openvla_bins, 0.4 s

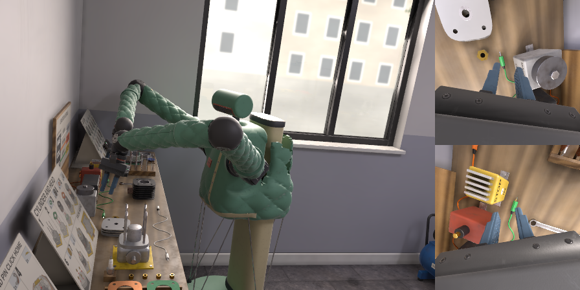R -537 87 2034, -41 86 32, 70 7 71, 29. L -444 181 1639, -31 95 -3, -94 -30 18, 28. Camera 715, 12 -97 -23

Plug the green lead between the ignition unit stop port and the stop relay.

125 152 134 129 166 148 66 122 157 138 123 97 128 64
